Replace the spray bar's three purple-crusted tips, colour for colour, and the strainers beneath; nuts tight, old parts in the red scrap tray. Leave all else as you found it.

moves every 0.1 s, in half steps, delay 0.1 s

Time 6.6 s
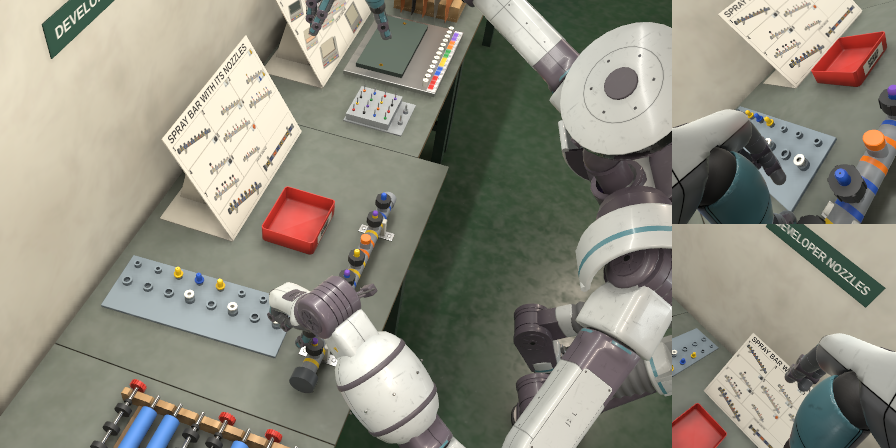C547 R516727592500600500400500509119t521486652i530630654m506630655e589739671 L498828477500600500568500426017t516465651i522409655m509446593e589830394

L542500502t504513503
L536500522t508509502
L522500535t511503501
L503500543t512497501
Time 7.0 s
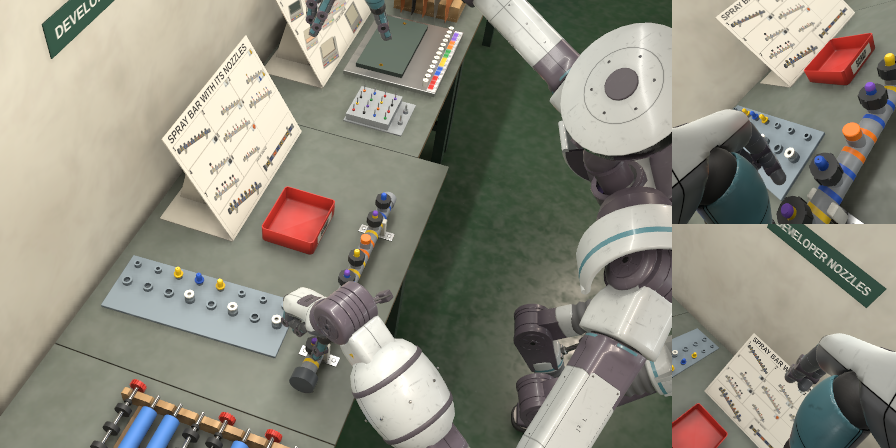C547 R517727591500600500400500509119t521486652i530630654m506630655e589739671 L505828478500600500567500426036t513484653i522409655m509446593e592830392

L485500540t511491500
L469500526t506487500
L461498510t500485499
L462498489t496489499
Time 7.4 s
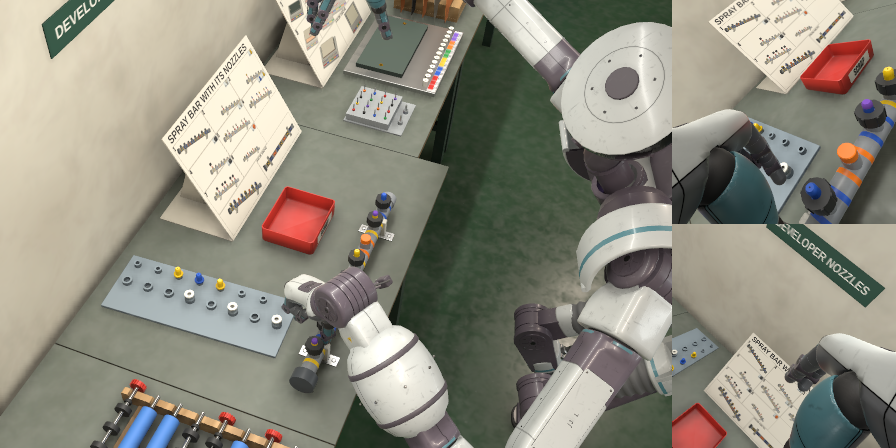C547 R517727592500600500400500509119t521486652i530630654m506630655e589739671 L501828485500600500568500426031t530479654i522409655m509446593e585831398

L470498472
L485500462t492498499
L502500458t490504500
L520502464t491510501
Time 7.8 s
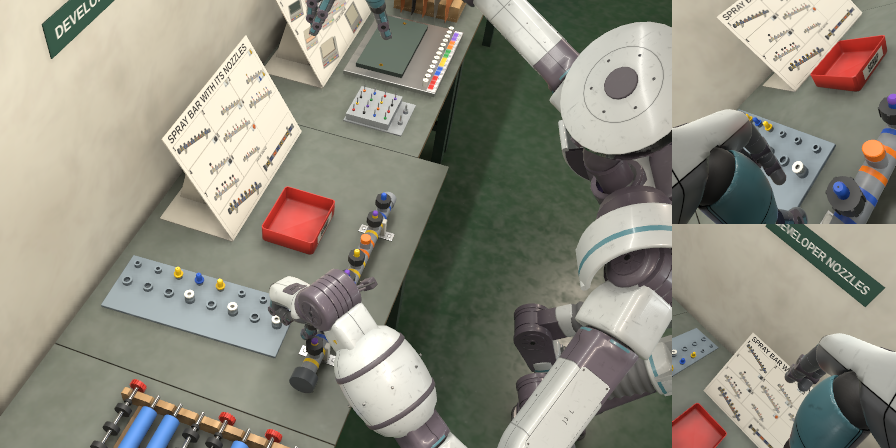C547 R517727592500600500400500509119t521486652i530630654m506630655e589739671 L496828481500600500568500426014t526462651i522409655m509446593e586830396

L534504476t494516502
L542504495t499519503
L542502514t504520503
L532500532t508512502
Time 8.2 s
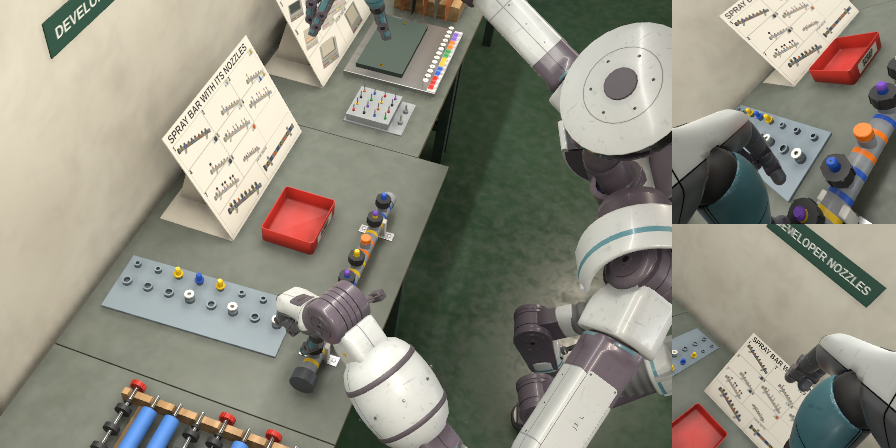C547 R516727591500600500400500509119t521486652i530630654m506630655e588739671 L502828476500600500567500426028t510476652i522409655m509446593e592829391

L514500541t511503502
L492500540t511497501
L475500532t509491501
L463500516t504487500
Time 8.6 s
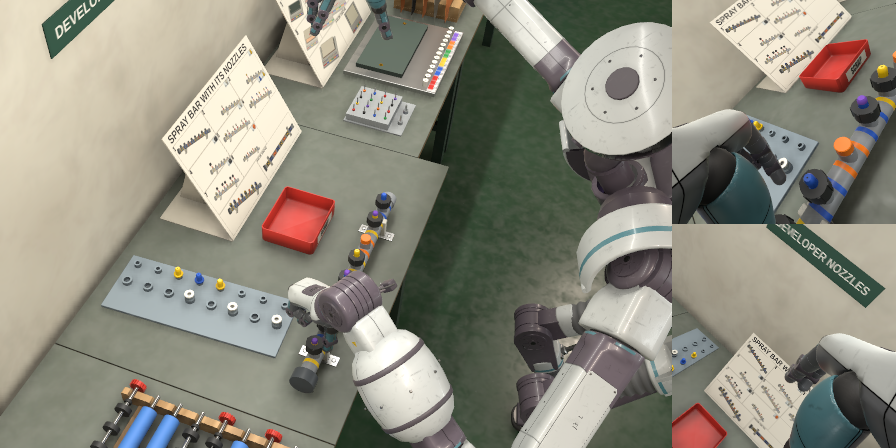C547 R517727592500600500400500509119t521486652i530630654m506630655e589739671 L504827484500600500567500426042t524490654i522409655m509446593e587831396

L461500499t498485499
L464498478t495488499
L475498464t494491499
L494500457t491499500
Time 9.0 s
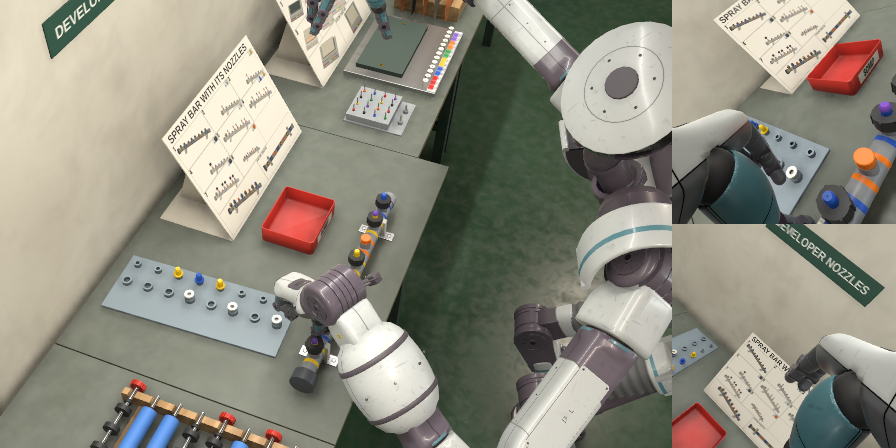C547 R517727592500600500400500509119t521486652i530630654m506630655e589739671 L497827483500600500568500427021t532469653i522409655m509446593e584830397

L512502459t488506501
L529502467t486513502
L540504484t490520503
L543504504t498525504
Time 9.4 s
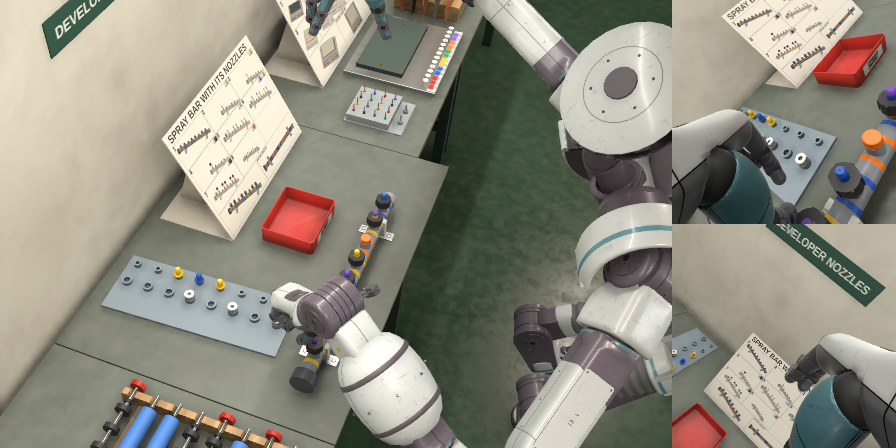C547 R516727592500600500400500509119t521486652i530630654m506630655e589739671 L499826477500600500568500426010t514458650i522409655m509446593e590829392

L540506510t506523503
L529506493t511512502e525506487
L518504477t509504501
L508502479t506495500
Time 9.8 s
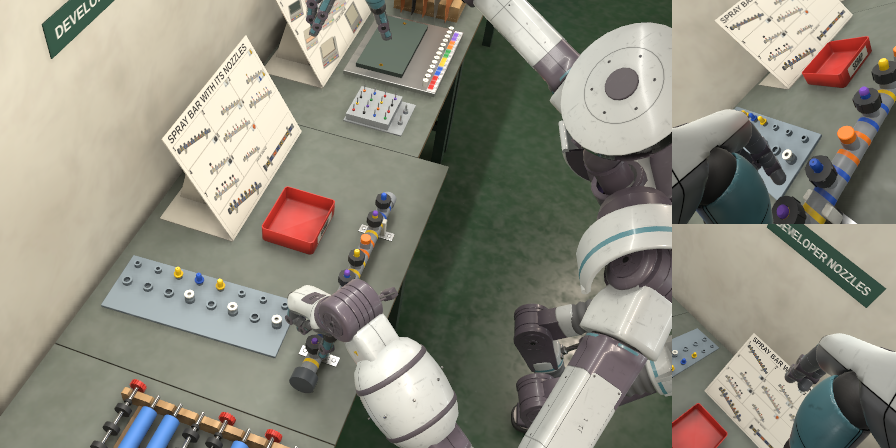C547 R517727592500600500400500509119t521486652i530630654m506630655e589739671 L506827476500600500567500426037t517485653i522409655m509446593e595829389

L502502492t503491500
hold
Lt500495500
hold
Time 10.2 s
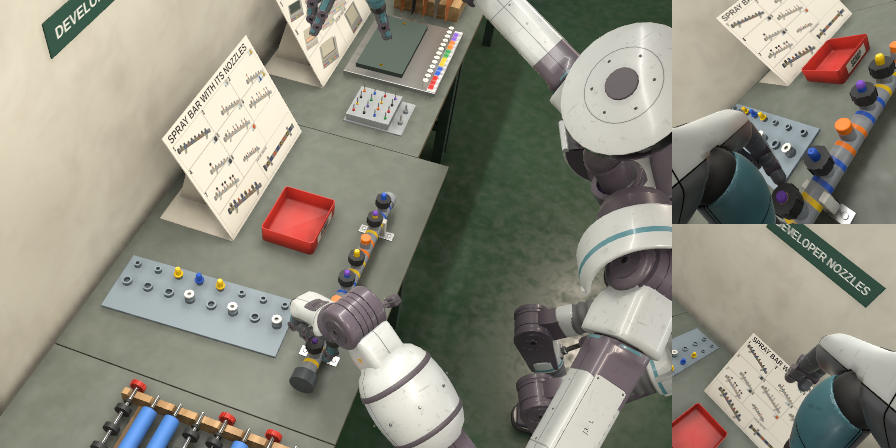C547 R517727592500600500400500509119t521486652i530630654m506630655e589739671 L507828474500600500567500426029t521477653i522409655m509446593e595829389

L500500500500502500500t500499500i500501500
L500500500500528500500
L500500500500558500500t500496499i500504499m500500499
L498502501500576500500t500499500i500501500m500499500
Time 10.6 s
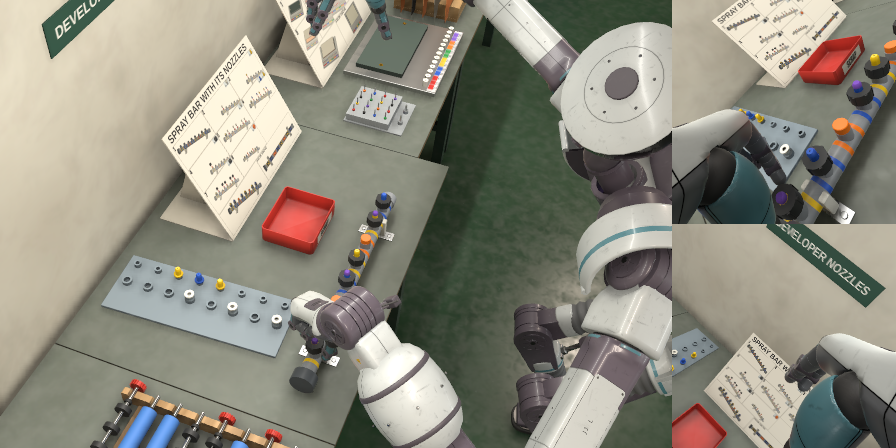C547 R517727591500600500400500509119t521486652i530630654m506630655e589739671 L507827474500600500557500418027t521476653i522410655m509446593e593828390

L498502501500578500500t500498500i500502500m500499500
L498500501499554498500t501495499i501505499m500500498
L497500502499522498500t500499500i500499500m500500501
Li500499500
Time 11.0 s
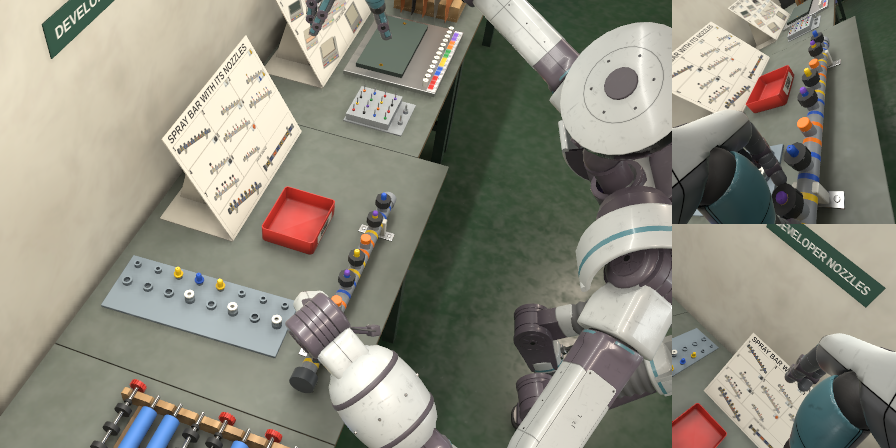C547 R517727592500600500400500509119t521486652i530630654m506630655e589739671 L506828474499600500515500401021t522471653i523414654m509445591e587828394

Lm500500501
hold
Lt500498500i500501500
Lt500495500i500503500
Lt500495500
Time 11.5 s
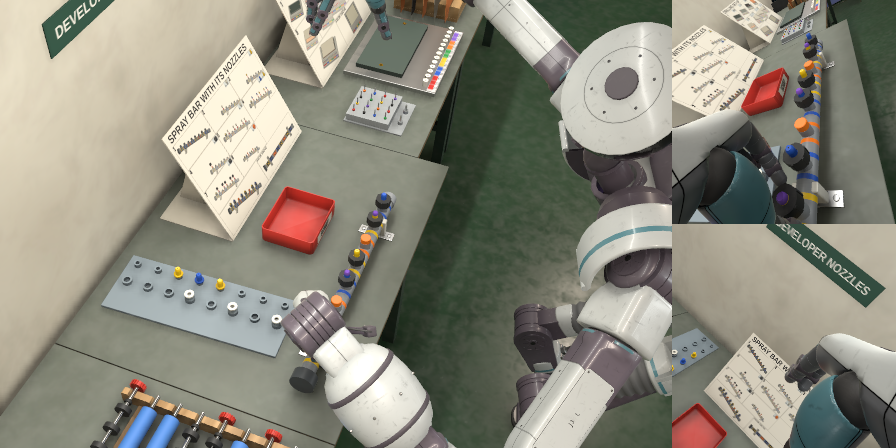C547 R517727592500600500400500509119t521486652i530630654m506630655e589739671 L506828474500600500515500401023t522472653i522412654m509445593e587828394

Lt500495500i500503500
Lt500501500i500503501
Li500503501
Li501504500
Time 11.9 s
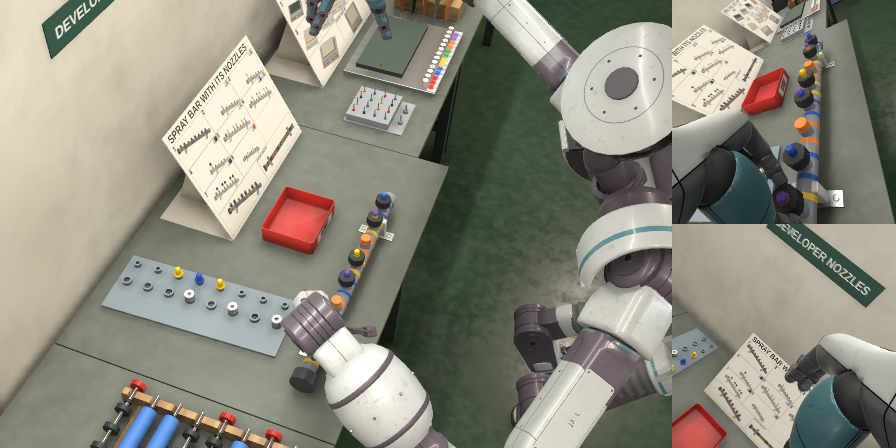C547 R517727591500600500400500509119t521486652i530630654m506630655e589739671 L506828474500600500515500401018t522469653i523415655m509446593e587828394

Li501507500
Li501504500
Lt500495499i500505498
Lt500489498i501510497m500500496
Lt501485497i502514496
L502500499500490500500t501490498i502511497m500500496
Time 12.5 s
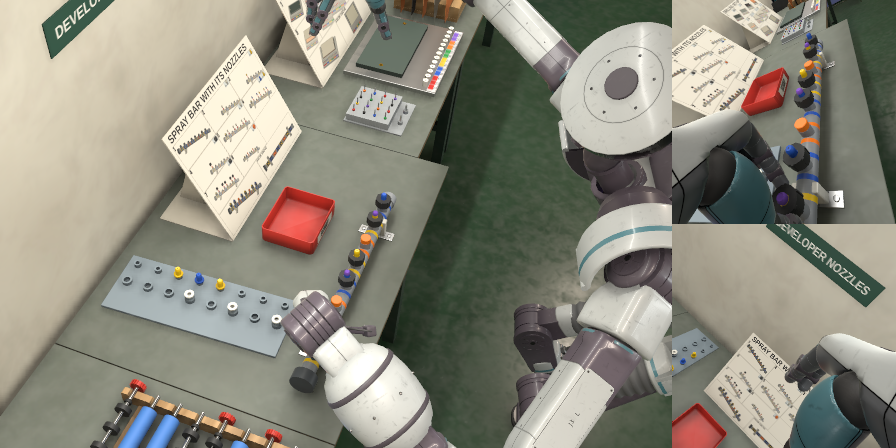C547 R517727592500600500400500509119t521486652i530630654m506630655e589739671 L506828474500600500515500401015t522468653i523419655m509445590e587828394

L500500500500462500500t500495499i501506498m500500496
L500500500500438500500i501507498m500500496
L502498499501428502500t501493498i501508498m500500496e542506476
L502498499501426502500t502491498i501510498m500500496
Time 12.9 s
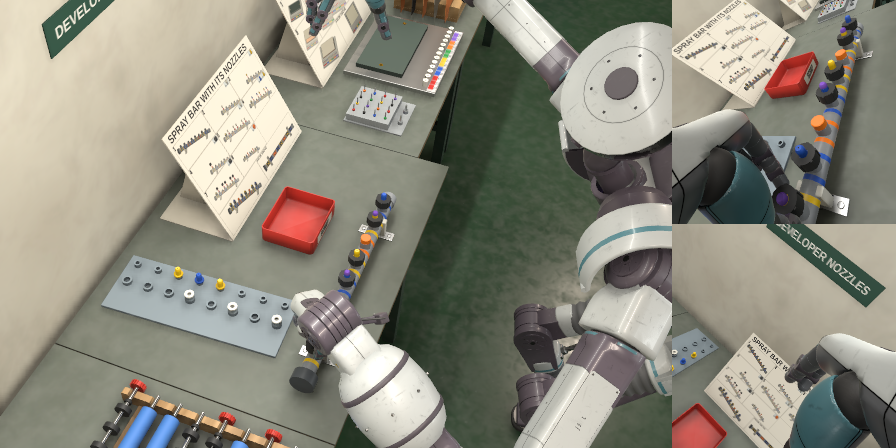C547 R517727592500600500400500509119t521486652i530630654m506630655e589739671 L506828474501600500551499414016t520468653i523419654m509445585e593828390

L500500500501426502500t502490498i501511497m500500496
L501498502501428502500t503489498i502513497m500500496
L503498501501428502500t503487497i502514496m500499497
L501500502501426502500m500499498
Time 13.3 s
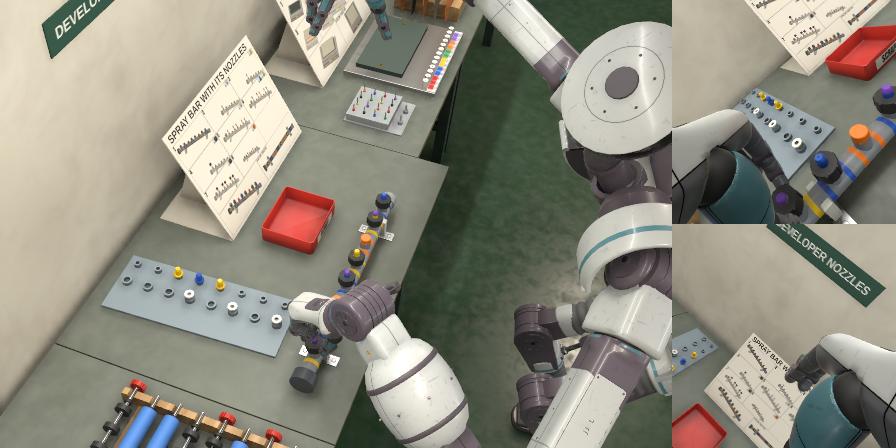C547 R517727591500600500400500509119t521486652i530630654m506630655e589739671 L506828474501600500588500452015t520468653i523419655m509445580e596829388

L501498502500426500500
L501498502498426501500
L501500502498426501500
L500500504498426501500e450496534
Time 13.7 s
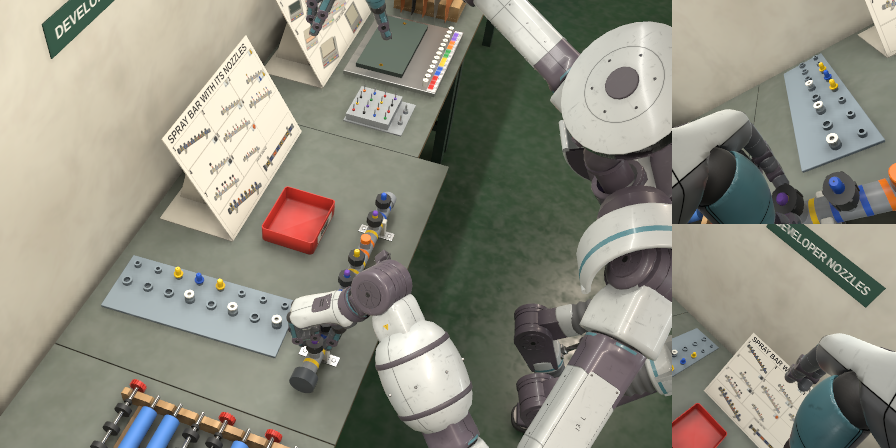C547 R517727592500600500400500509119t521486652i530630654m506630655e589738671 L506828474500600501600500504015t521468653i523419654m509444579e591833395

L500498504497426499500e441460516
L500498504497434499500e442428499
L500498504499450498500e453404482
L500498504500462500500e464390473
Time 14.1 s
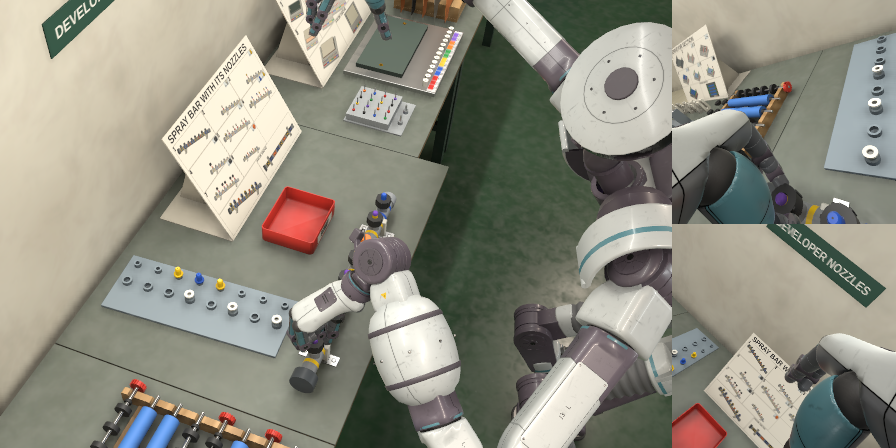C547 R517727591500600500400500509119t521486652i530630654m506630655e589739671 L506828474500600500587500549015t520467652i523419655m509444579e580820394

L499498503500468500500e468388475
L499498503500470500500e469390484
L499498503502476499500e477414491
L499496503e490448495
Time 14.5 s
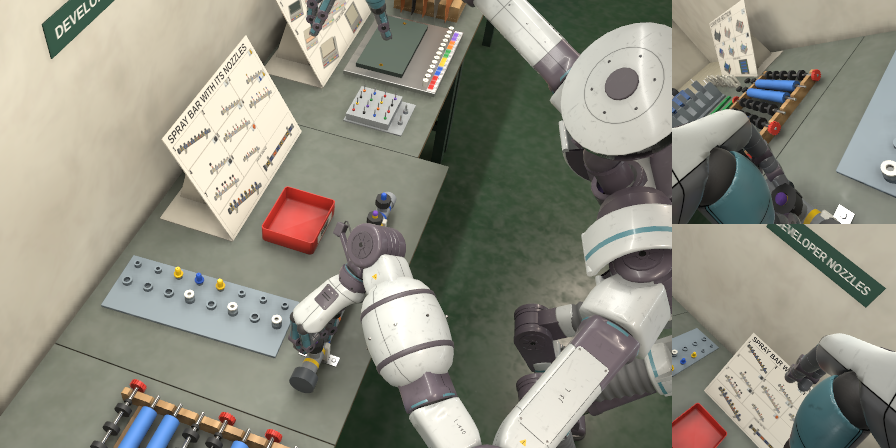C547 R517727591500600500400500509119t521486652i530630654m506630655e589739671 L506828474499600500575500566015t520467652i523419655m509444579e575798390

L499494503e497472495
L499492503e496478498
Le497484499
hold
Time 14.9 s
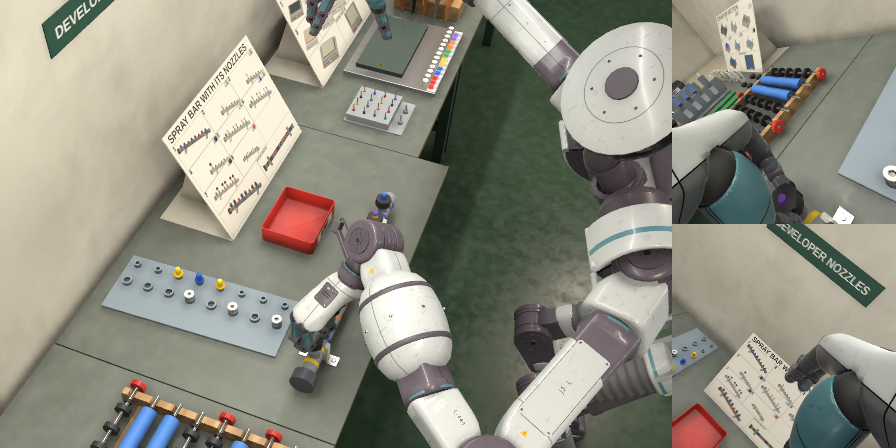C547 R517727592500600500400500509119t521486652i530630654m506630655e589739671 L506827475500600500574500567015t522467653i523419654m509444579e574793390

hold
hold
hold
L500498500
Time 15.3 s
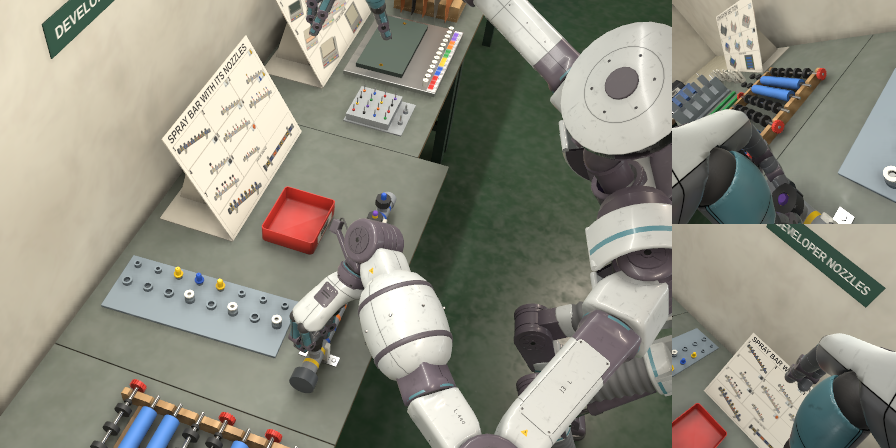C547 R517727591500600500400500509119t521486652i530630654m506630655e589739671 L506827474500600501574500567015t522467653i523419654m509444579e574793390

hold
hold
hold
L500494500e499490498
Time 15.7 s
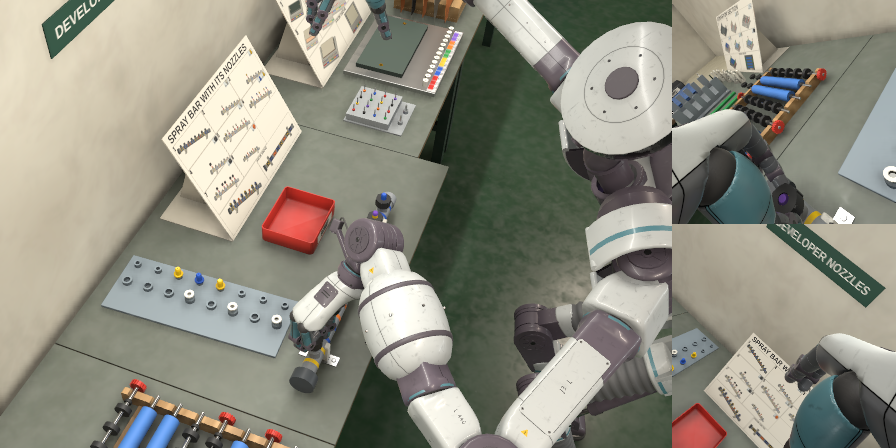C547 R517727592500600500400500509119t521486652i530630654m506630655e589739671 L506826474500600501574500567015t522467653i523419654m509444579e574793389

L500486500e498478497
L500478500e496470498
L500472500e496470498
L493464497500508500500e501462494
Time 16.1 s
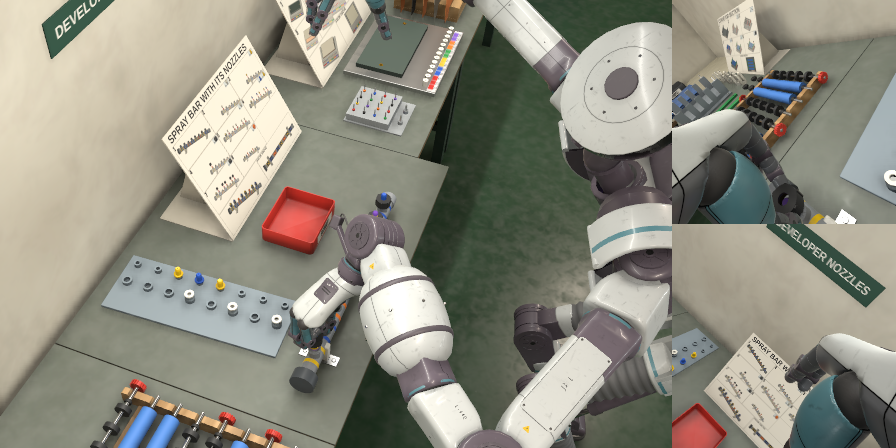C547 R517727592500600500400500509119t521486652i530630654m506630655e589739671 L506822474500600500574500567015t522467653i523419654m509444579e574788389

L481460493500516500500e509454487
L452470483500530500500e517462482
L425486474500544500500e526482477
L410506470500554500500e528502477
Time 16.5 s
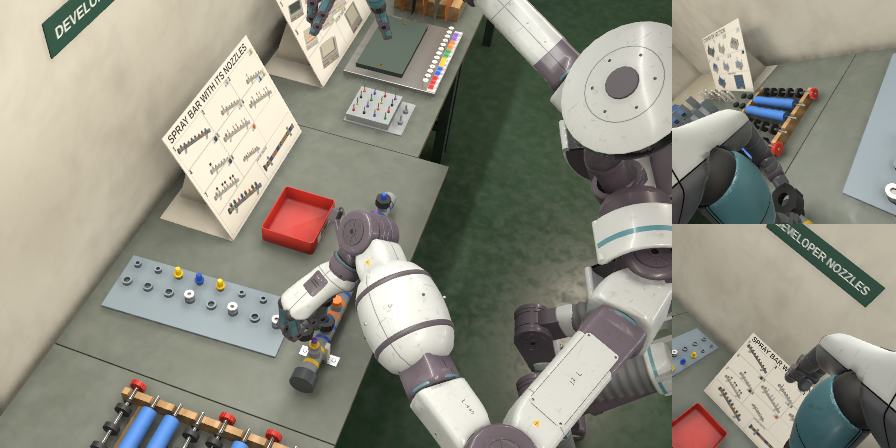C547 R517727592500600500400500509119t521486652i530630654m506630655e589739671 L497816472501600500587499550015t522467653i523419654m509444579e576781386

L407526469501556502500e529522479
L425558474502558503500e536530475
L448584481502558503500e540528473
L468596487502556503500
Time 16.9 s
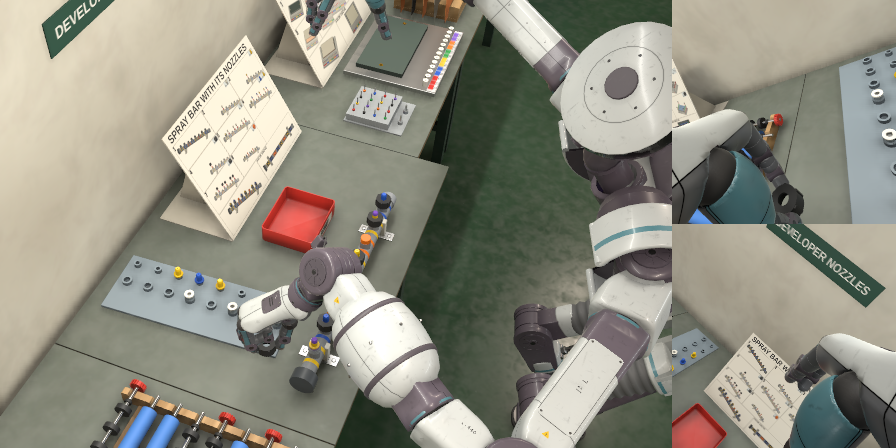C547 R517727592500600500400500509119t521486652i530630654m506630655e589739671 L481827467502600499599499510015t522467653i523419654m509444579e582785382

L479598492502552503500
L486584492502534503500
L490564495502516503500
L493542497501506502500
